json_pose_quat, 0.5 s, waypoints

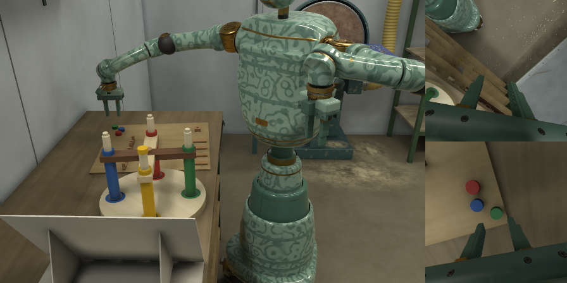R 416 -656 85, 0 0 -100, 68 -73 0, 40. L 378 371 295, -1 1 -100, 31 95 1, 44. Base. Camera 1241 871 769, -62 -65 -45, -72 70 -2
{"right": {"position": [0.416, -0.656, 0.085], "rotation": [0.000, -0.930, -0.366, 0.000], "gripper": 0.040}, "left": {"position": [0.378, 0.371, 0.295], "rotation": [0.005, -0.155, -0.988, -0.005], "gripper": 0.044}, "base": [0.000, 0.000, 0.000]}

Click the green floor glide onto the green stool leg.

{"right": {"position": [0.415, -0.658, 0.025], "rotation": [-0.004, -0.931, -0.366, -0.002]}, "left": {"position": [0.378, 0.372, 0.295], "gripper": 0.045}}
